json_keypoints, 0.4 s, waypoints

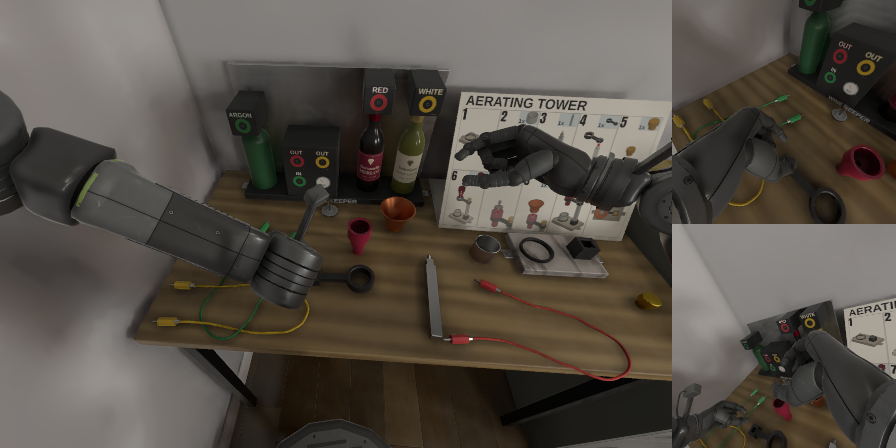R 424 -248 1109, 19 89 -41, 96 -9 26, 17, tips 15 24 124, 15 69 125, 6 44 74, -10 40 66, -22 39 59. L 445 5 908, 37 -46 -80, -63 -77 15, 17, tips 15 -25 124, 15 -69 125, 6 -44 74, -10 -40 66, -21 -39 60. Base. Head -7 44. Camera 104 -12 1355, 67 -8 -73, -12 -99 1
{"right": {"points": [400.3, -354.8, 1157.9, 405.8, -246.0, 1104.3, 441.6, -249.4, 1113.8], "thumb": [14.7, 24.0, 124.2], "index": [15.1, 68.8, 125.2], "middle": [6.1, 43.7, 74.1], "ring": [-10.1, 40.0, 65.9], "little": [-21.7, 39.3, 59.4]}, "left": {"points": [399.7, 60.9, 1004.1, 433.1, -8.9, 910.6, 456.1, 19.2, 905.0], "thumb": [14.8, -24.8, 124.2], "index": [15.3, -69.3, 125.2], "middle": [6.1, -43.6, 74.2], "ring": [-9.9, -40.5, 65.8], "little": [-21.4, -39.5, 59.7]}, "base": [0.0, 0.0, 0.000], "head": [-0.117, 0.761]}

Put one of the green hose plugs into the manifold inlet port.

{"right": {"points": [401.2, -354.8, 1157.1, 406.5, -245.9, 1103.5, 442.4, -249.4, 1113.1], "thumb": [14.8, 23.8, 124.2], "index": [14.9, 69.1, 125.2], "middle": [6.0, 43.4, 74.7], "ring": [-10.1, 40.1, 66.5], "little": [-21.4, 39.3, 59.5]}, "left": {"points": [468.5, 86.1, 975.1, 518.9, 35.7, 876.8, 536.8, 67.7, 876.4], "thumb": [14.8, -24.6, 124.2], "index": [15.2, -69.6, 125.2], "middle": [6.0, -43.4, 74.8], "ring": [-9.9, -40.5, 65.9], "little": [-21.1, -39.5, 59.8]}, "base": [0.0, -0.1, 0.000]}
